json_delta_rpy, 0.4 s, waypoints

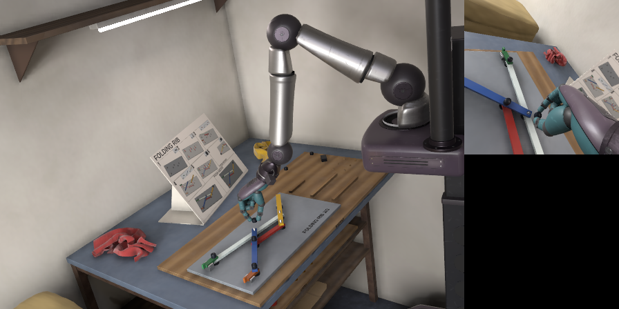R 504 167 843, 0 0 -100, 94 35 0, 4, tips 15 34 125, 15 60 126, 6 44 69, -10 41 61, -22 40 56. Base. Camera -252 1378 1661, 50 -77 -38, -86 -47 -18

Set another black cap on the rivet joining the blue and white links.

{"arm": {"position": {"x": -2.2, "y": 15.9, "z": -8.5}, "rotation": {"roll": 0.4, "pitch": -0.1, "yaw": 1.4}, "grip": 0.00, "thumb": {"thumb_x": -0.1, "thumb_y": 4.1, "thumb_z": -1.0}, "index": {"index_x": 1.0, "index_y": -4.3, "index_z": -1.5}, "middle": {"middle_x": -0.1, "middle_y": -0.3, "middle_z": 0.4}, "ring": {"ring_x": -0.1, "ring_y": 0.1, "ring_z": -0.2}, "little": {"little_x": 0.4, "little_y": -0.5, "little_z": 0.4}}, "base": {"forward": -0.1, "left": 0.1, "turn_left": 0.0}}
